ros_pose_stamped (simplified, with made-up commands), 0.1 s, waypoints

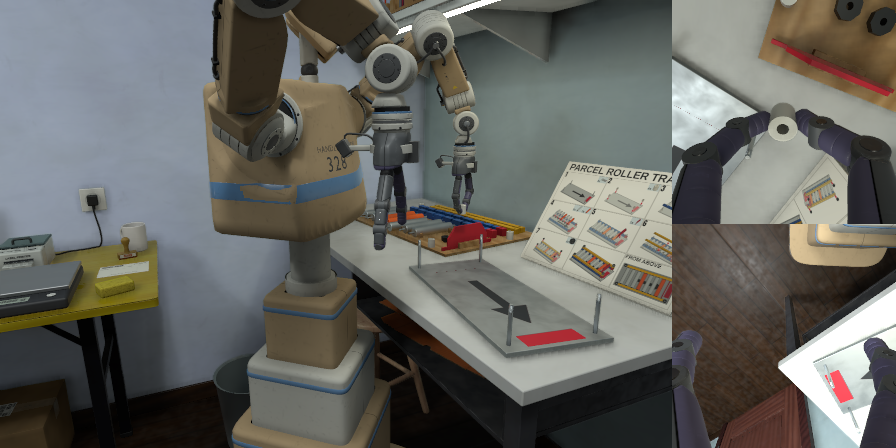R 270 -275 245, 0 0 -100, 0 100 0, 126, tips 0 -74 146, 0 74 147. L 322 362 145, 0 0 -100, 33 94 0, 15, tips 0 15 146, 0 -16 146. Base. Camera 433 -956 428, -34 91 -24, 94 35 -3
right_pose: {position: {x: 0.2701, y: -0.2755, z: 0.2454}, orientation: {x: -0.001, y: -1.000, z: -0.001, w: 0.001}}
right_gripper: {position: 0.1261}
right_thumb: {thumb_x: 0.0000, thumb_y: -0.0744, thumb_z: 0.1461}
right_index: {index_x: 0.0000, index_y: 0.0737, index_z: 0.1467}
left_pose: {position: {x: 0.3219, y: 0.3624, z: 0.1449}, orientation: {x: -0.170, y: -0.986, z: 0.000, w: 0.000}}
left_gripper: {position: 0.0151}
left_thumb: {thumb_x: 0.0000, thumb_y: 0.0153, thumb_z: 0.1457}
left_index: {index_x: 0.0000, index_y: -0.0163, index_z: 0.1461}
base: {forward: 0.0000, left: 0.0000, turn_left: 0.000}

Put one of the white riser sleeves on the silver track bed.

right_pose: {position: {x: 0.2699, y: -0.2779, z: 0.2449}, orientation: {x: 0.000, y: -1.000, z: 0.001, w: 0.000}}
right_index: {index_x: 0.0000, index_y: 0.0736, index_z: 0.1468}
left_pose: {position: {x: 0.3216, y: 0.3602, z: 0.1458}, orientation: {x: -0.169, y: -0.986, z: -0.001, w: 0.000}}
left_gripper: {position: 0.0006}
left_thumb: {thumb_x: 0.0000, thumb_y: 0.0081, thumb_z: 0.1428}
left_index: {index_x: 0.0000, index_y: -0.0045, index_z: 0.1417}
base: {forward: 0.0096, left: -0.0193, turn_left: -0.152}
